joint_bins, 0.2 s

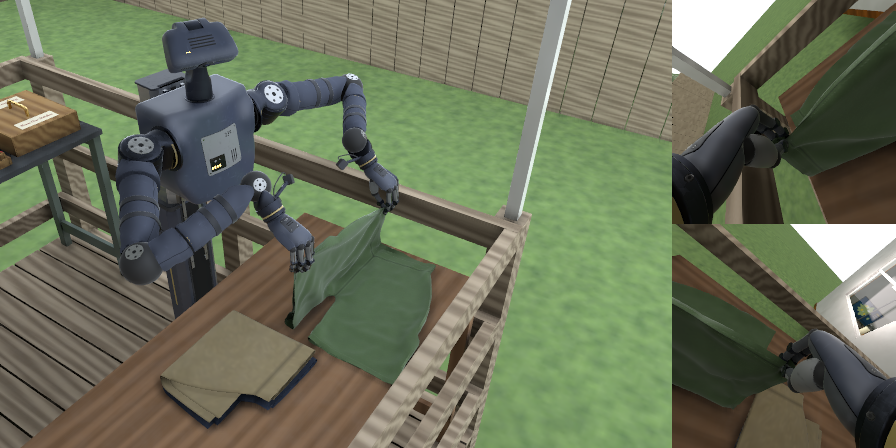R joints 72 40 -67 124 46 -94 67, 503 -105 245, 5 0 -100, 99 11 5, 0, tips 12 53 118, 23 55 125, 4 60 127, -12 51 122, -27 52 109. L joints 48 80 -60 133 41 -68 67, 452 315 166, 5 1 -100, -99 -12 -5, 0, tips 14 -53 119, 22 -61 126, 3 -57 125, -12 -51 122, -28 -53 109. Torso joints 703. Base. Camera 1307 -970 1224, -51 63 -59, 77 64 2

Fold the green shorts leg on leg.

128 126 128 119 129 132 123 0 128 128 128 128 128 128 128 128 128 128 128 128 128 128 128 130 124 129 123 132 127 123 0 128 128 128 128 128 128 128 128 128 128 128 128 128 128 128 128 128 128 128
